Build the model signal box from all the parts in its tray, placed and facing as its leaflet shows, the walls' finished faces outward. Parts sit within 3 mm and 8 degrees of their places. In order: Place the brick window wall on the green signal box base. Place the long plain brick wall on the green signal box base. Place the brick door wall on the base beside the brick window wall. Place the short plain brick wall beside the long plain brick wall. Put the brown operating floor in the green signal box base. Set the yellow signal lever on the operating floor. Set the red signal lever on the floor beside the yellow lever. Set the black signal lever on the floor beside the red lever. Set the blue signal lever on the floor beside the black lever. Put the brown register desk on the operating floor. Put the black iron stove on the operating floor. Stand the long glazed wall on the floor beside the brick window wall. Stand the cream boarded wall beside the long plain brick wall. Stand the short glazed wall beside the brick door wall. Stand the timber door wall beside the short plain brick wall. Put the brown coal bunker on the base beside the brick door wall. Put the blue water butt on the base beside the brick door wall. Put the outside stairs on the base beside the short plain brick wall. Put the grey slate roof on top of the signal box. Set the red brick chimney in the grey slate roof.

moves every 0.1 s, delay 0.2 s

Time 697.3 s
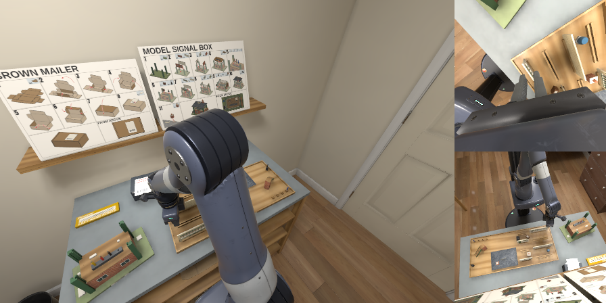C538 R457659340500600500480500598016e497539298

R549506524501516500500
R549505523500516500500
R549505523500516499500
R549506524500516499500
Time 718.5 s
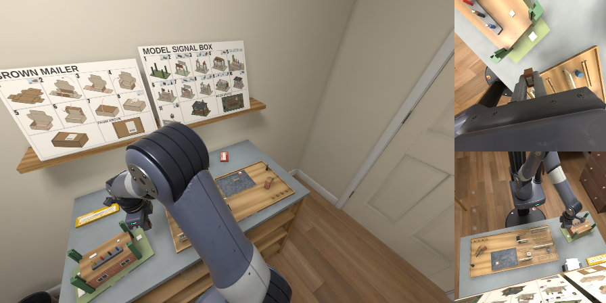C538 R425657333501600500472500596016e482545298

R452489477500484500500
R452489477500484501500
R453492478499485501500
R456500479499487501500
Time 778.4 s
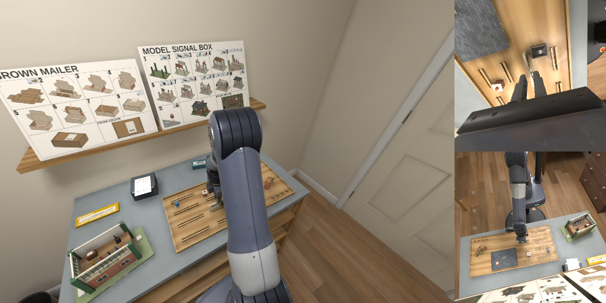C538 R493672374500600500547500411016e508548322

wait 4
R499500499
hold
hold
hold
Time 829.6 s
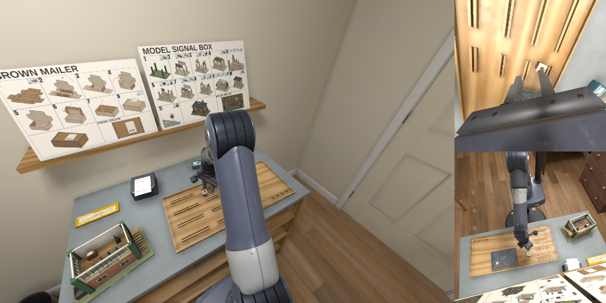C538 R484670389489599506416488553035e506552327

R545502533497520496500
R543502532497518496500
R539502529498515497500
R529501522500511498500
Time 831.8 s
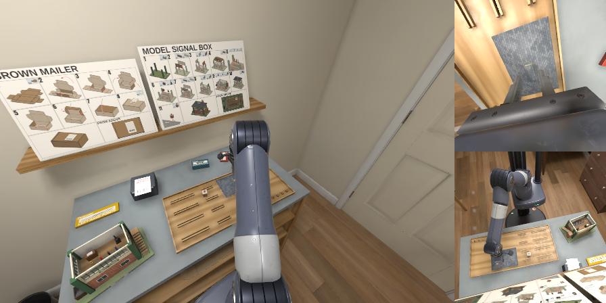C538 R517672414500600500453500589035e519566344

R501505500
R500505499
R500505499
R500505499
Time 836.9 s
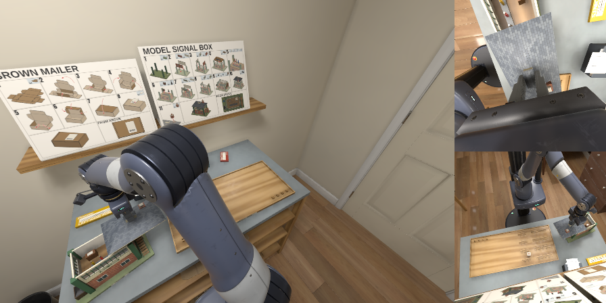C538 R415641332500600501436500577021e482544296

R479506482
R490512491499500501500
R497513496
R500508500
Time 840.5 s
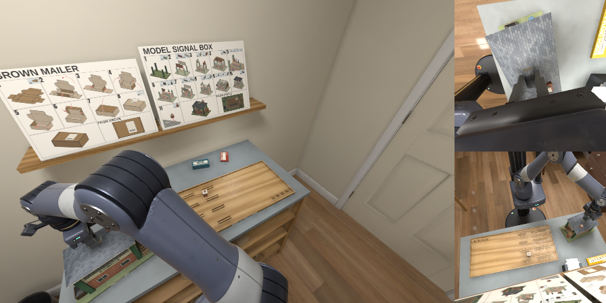C538 R394648315500600500435500576021e467553291

hold
R501499499501500500510
R501499499501500500509
R501499500500500500500
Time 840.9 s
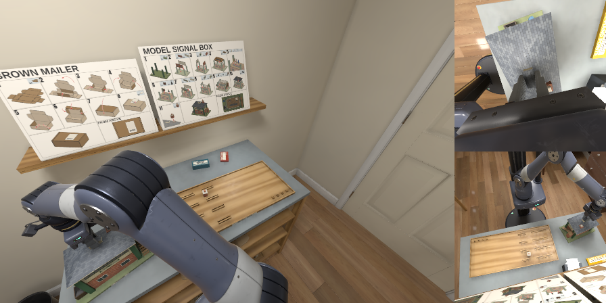C538 R394648315500600500435500576021e467553291

hold
hold
hold
hold
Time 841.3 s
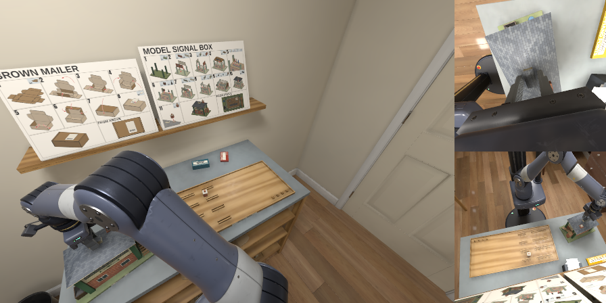C538 R394648315500600500435500576031e467553291

hold
R502492500
R502485500
R501483500
R501485500500501500509
R505488503500502500500
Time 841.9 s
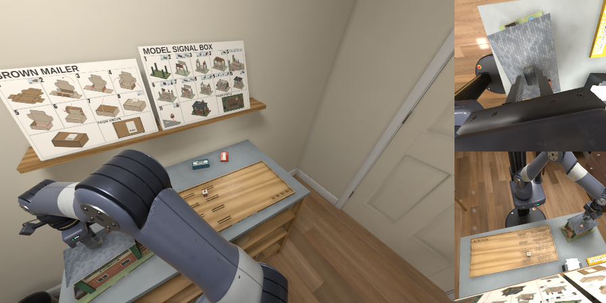C538 R394645315500600500435500576030e468552291

R510492508500504500500
R518501517500508500500
R526509525500513500500
R533513531500518500500
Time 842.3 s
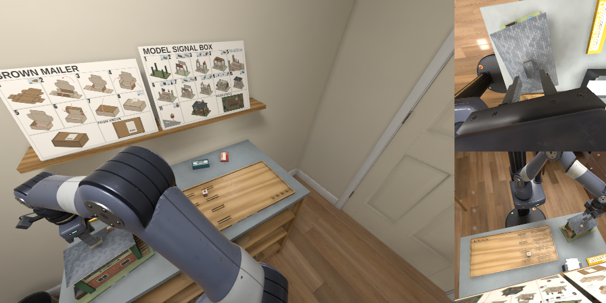C538 R396640317500600500437500578039e470550291

R536515534500521500500
R538516536500524500500
R538516536501526500500
R538516536501528500500
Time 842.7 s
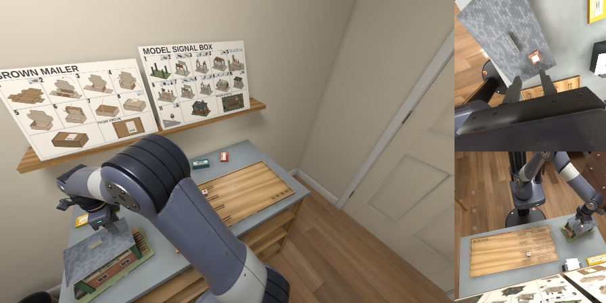C538 R409646329500600500458500591039e476548296

R537515535500529500500
R537515535500529500500
R538516536501530500500
R538517536501531500500
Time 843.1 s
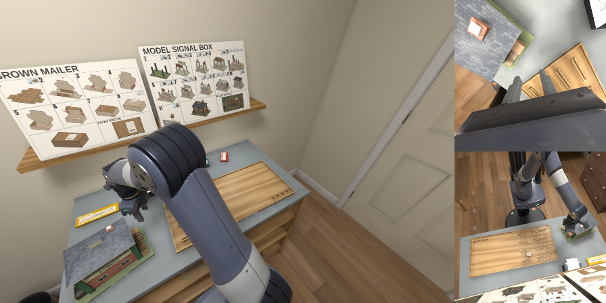C538 R425653345500600500498500600039e481547303

R537516535500530500500
R537516535500530499500
R537516536501530499500
R537516535501528500500
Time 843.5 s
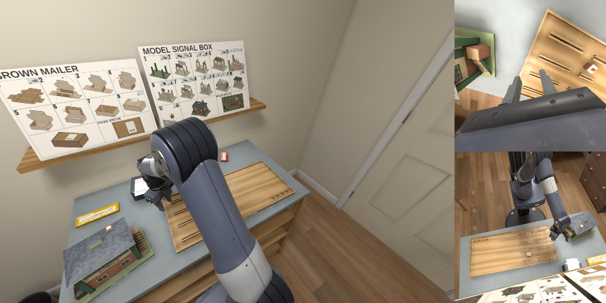C538 R441660360500600500543500590039e486549311

R537515535500527500500
R537516536500525500500
R536516535501523500500
R534515533501520500500
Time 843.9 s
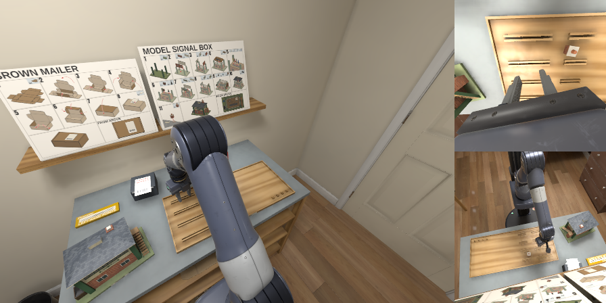C538 R457667375500600499577500564039e490553322

R531513530501517500500
R523510521500512500500
R514505513500507500500
R508502507
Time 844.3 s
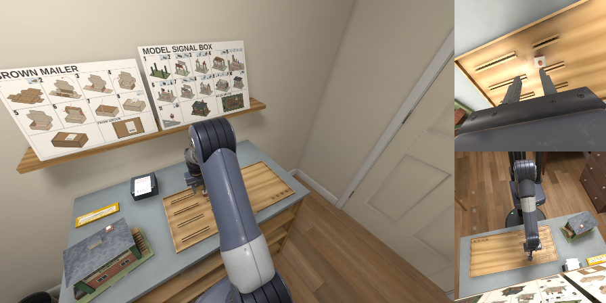C538 R472674390500600500593500537039e496559332

R504501502501501499500
hold
hold
hold
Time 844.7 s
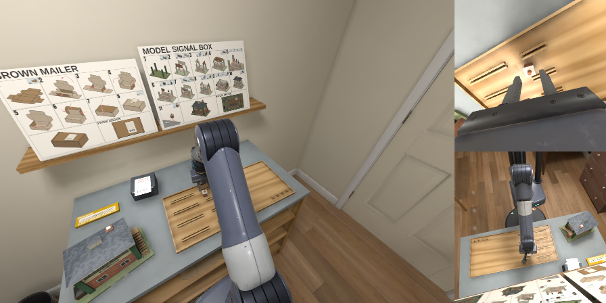C538 R476676394500600500595500531039e498561335

hold
hold
R500499499
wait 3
R500504499500500501500
R500510500
R500516500
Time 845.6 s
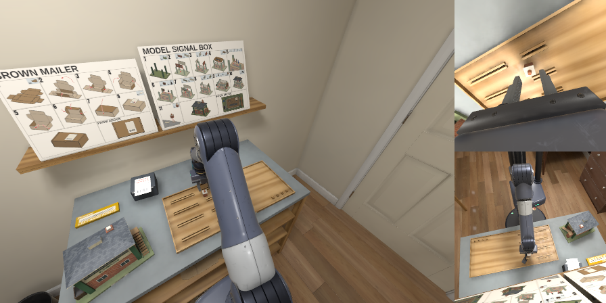C538 R475676394501600500595499531039e497561335

R500519500
R500518499
R501513499
R501506499
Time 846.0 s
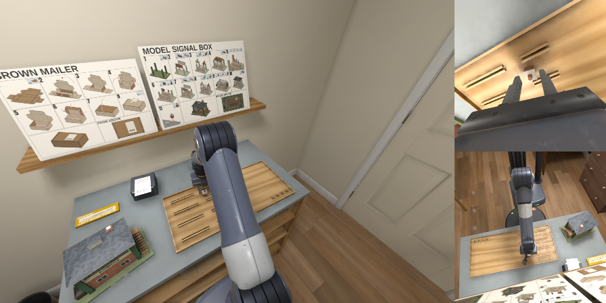C538 R475683394500600500595500531039e496564338

hold
R500499499
hold
R501500499500500500492
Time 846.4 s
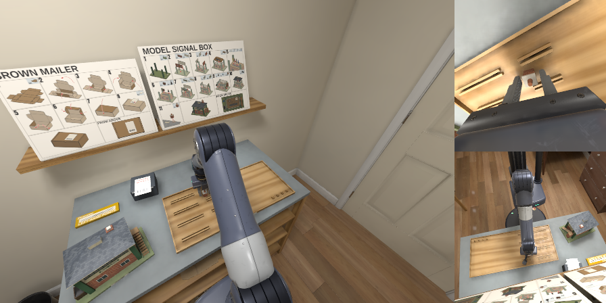C538 R475686394500600500595500531039e496566339

hold
hold
R500499500500501500492
hold
R501499499500500500492
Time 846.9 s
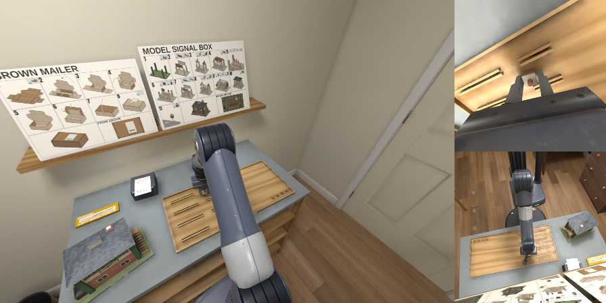C538 R475686394500600500595500531031e496566339

R501499499
R501499499500500500492
hold
hold
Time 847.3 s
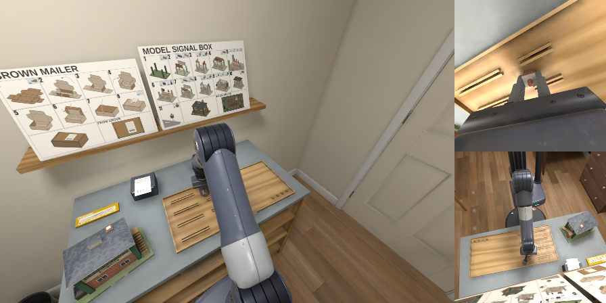C538 R475686394500600500595500530024e496566339

R500492500
R499486499
R496484495501499501500
R490485490
R480484482500498500500
R472482475499496500500
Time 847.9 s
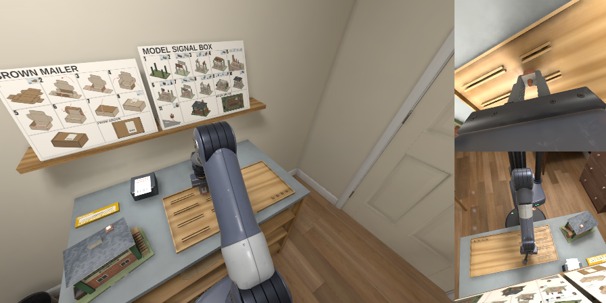C538 R474682393500600500595500531024e496564337

R467481470500495500500
R465480468500495500500
R465480468500495500500
R465480468499495500500
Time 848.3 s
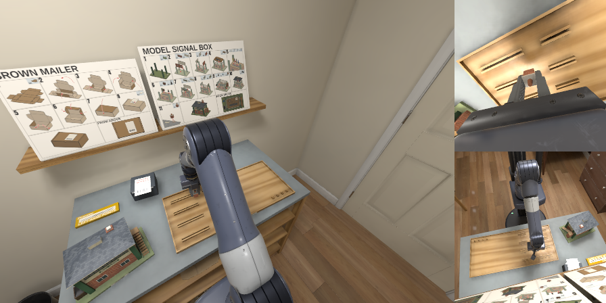C538 R463675384500600500594500535024e492558329

R465480468499494500500
R465480468500493500500
R465479468500493501500
R465479468500494501500
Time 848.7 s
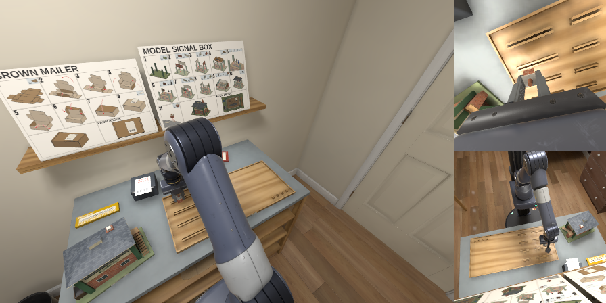C538 R447666370500600500590500543024e486553319

R465480469499494500500
R465480469499494500500
R464480468500494500500
R465480468500494500500
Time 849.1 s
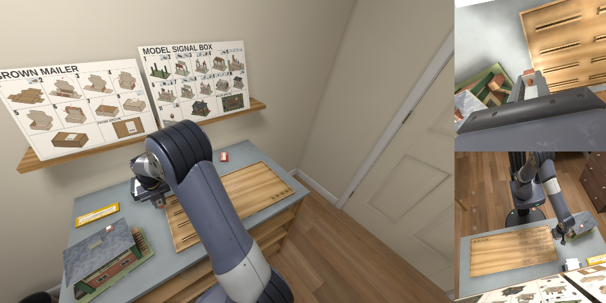C538 R431658356500600500586500552024e482550309

R465480469500494500500
R465480469499494501500
R466481469499495501500
R467481470500496500500
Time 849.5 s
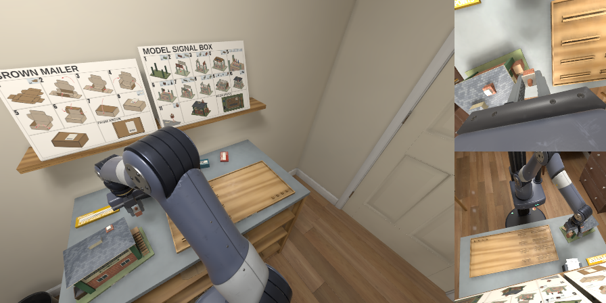C538 R415649343501600500581499559024e477549302

R473486476500497500500
R481492483500497501500
R490501491
R497507495
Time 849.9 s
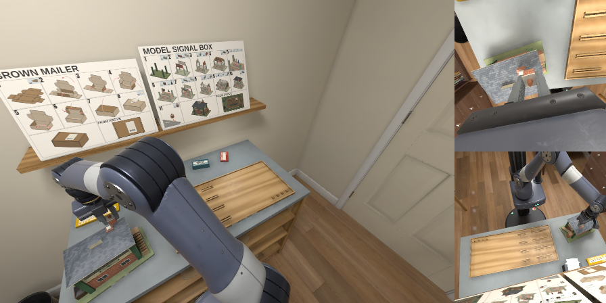C538 R401642331501600500577499564024e472551297

R500506498
hold
hold
hold
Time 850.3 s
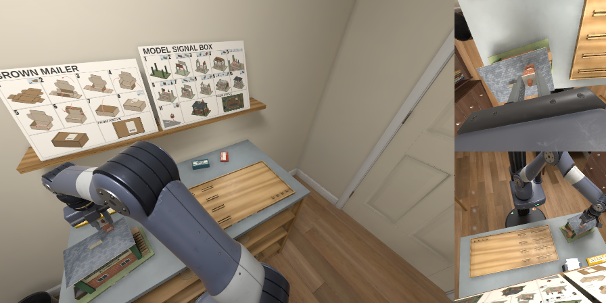C538 R398643328500600500576500565024e470552296

hold
hold
R502499501
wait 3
R501501500
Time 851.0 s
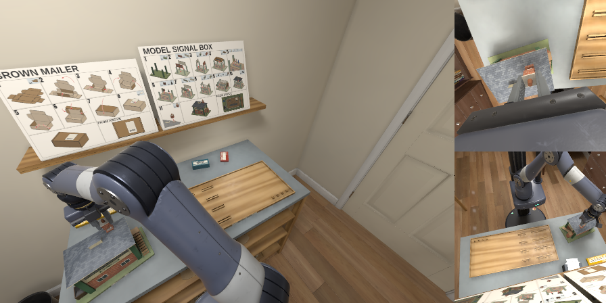C538 R398643328500600500576500565024e470552296

R502503500499500500500
R502504500
R502504500
R501504500
R501503500
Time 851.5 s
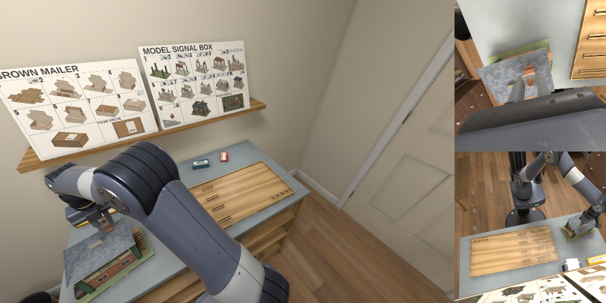C538 R398645328500600499576501565024e469553296

R501503500
R501504500
R502504500
hold
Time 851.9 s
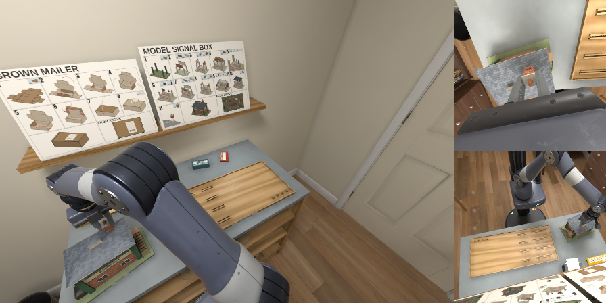C538 R398646328500600499576501565024e469553297

hold
R501500499
hold
R501500500500500500510
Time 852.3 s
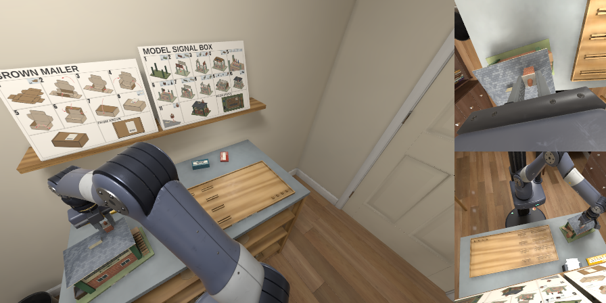C538 R398647328500600499576501565024e469553297

hold
hold
hold
hold
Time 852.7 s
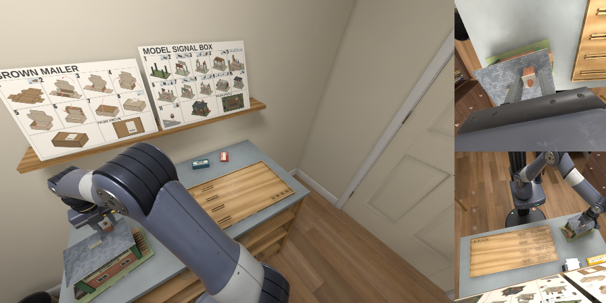C538 R398647328500600499576500565034e469553297

hold
R501492499
R501484499
R501476500
R502472500500500500536
R503467496
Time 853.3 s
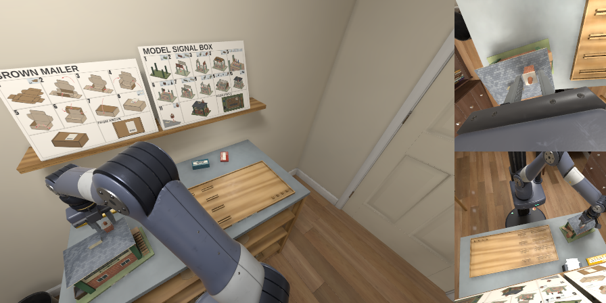C538 R398644328500600499576501565034e470552296

R506465491
R511466483
R516471476
R514480479
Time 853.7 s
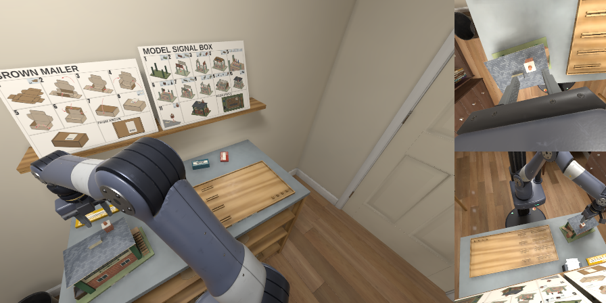C538 R399631326500600499576501565053e474549294

R509487486
R505493493
hold
R502499500
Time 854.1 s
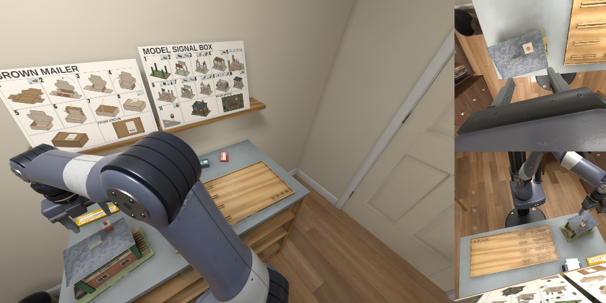C538 R404622318500600500576501565070e481543289

hold
hold
hold
hold
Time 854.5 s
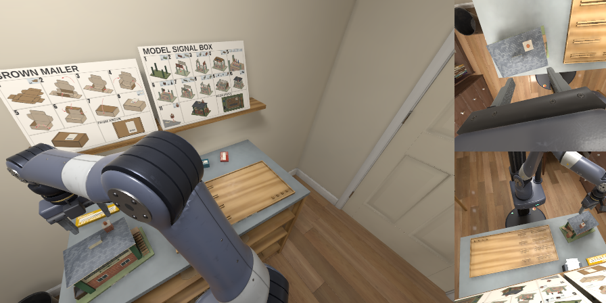C538 R405621317500600499576501565070e482543288

hold
hold
hold
hold
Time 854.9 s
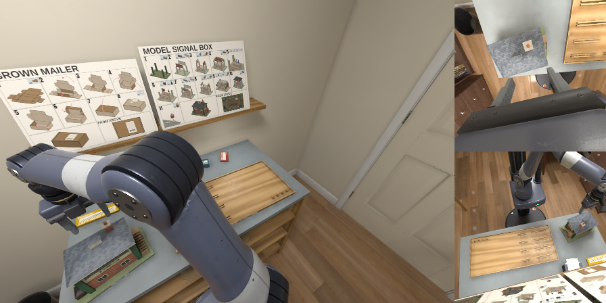C538 R405621317500600499576501565070e482543288

done
